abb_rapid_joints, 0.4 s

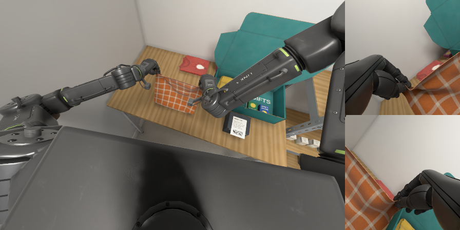R joints 112 13 -146 130 11 -80 143, 482 -59 1048, 46 6 -88, 88 12 47, 0, tips 13 37 105, 19 42 105, 6 40 106, -11 38 102, -23 40 92. L joints 34 60 -54 124 12 -41 64, 522 162 1049, 41 -26 -88, -85 23 -47, 0, tips 10 -42 102, 19 -41 105, 0 -44 108, -11 -38 102, -23 -40 92. Torso joints 844. Base. Camera 112 12 1491, 40 7 -91, 18 -98 0
T_ROB_R: MoveAbsJ [111.9,13.3,-145.9,129.9,10.6,-79.9,142.7], vmax, fine, tool0;
T_ROB_R: g_MoveTo 0.0;
T_ROB_R: Set_thumb [12.9,37.4,105.1];
T_ROB_R: Set_index [19.5,41.6,105.4];
T_ROB_R: Set_middle [5.7,39.9,106.4];
T_ROB_R: Set_ring [-10.7,38.5,101.7];
T_ROB_R: Set_little [-23.4,39.9,92.2];
T_ROB_L: MoveAbsJ [33.5,59.9,-54.1,123.6,11.7,-40.5,63.9], vmax, fine, tool0;
T_ROB_L: g_MoveTo 0.0;
T_ROB_L: Set_thumb [10.1,-41.6,102.5];
T_ROB_L: Set_index [18.8,-40.9,105.1];
T_ROB_L: Set_middle [0.4,-44.1,107.9];
T_ROB_L: Set_ring [-10.6,-38.5,102.0];
T_ROB_L: Set_little [-23.2,-39.8,91.9];
Set_torso [844.0];
Set_base [0.0,0.0,0.0];

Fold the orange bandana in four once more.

T_ROB_R: MoveAbsJ [104.1,18.4,-141.6,118.0,7.0,-75.4,135.8], vmax, fine, tool0;
T_ROB_R: Set_thumb [15.9,63.5,93.1];
T_ROB_R: Set_index [15.5,26.6,98.6];
T_ROB_R: Set_middle [4.0,31.0,101.9];
T_ROB_L: MoveAbsJ [37.1,51.6,-55.7,110.1,10.5,-34.6,60.5], vmax, fine, tool0;
T_ROB_L: Set_thumb [14.9,-59.8,92.9];
T_ROB_L: Set_index [16.0,-28.5,99.2];
T_ROB_L: Set_middle [3.7,-32.4,101.7];
T_ROB_L: Set_ring [-10.6,-38.8,102.0];
Set_base [0.1,0.0,0.0];
